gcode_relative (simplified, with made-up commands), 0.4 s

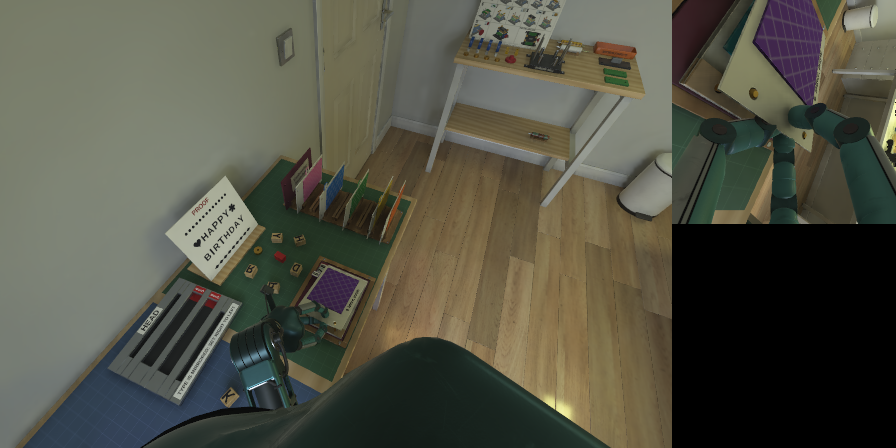R 274 -251 61, -25 -73 -63, -79 -23 58, 0, tips 0 -6 151, 11 6 153, -5 3 152. Base. Head -52 52. Camera 76 -59 769, 39 -49 -78, -78 -62 0

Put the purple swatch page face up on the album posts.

G91 G1 X0.0 Y0.3 Z-2.9 A-1.0 B-0.4 C0.1 S44.4
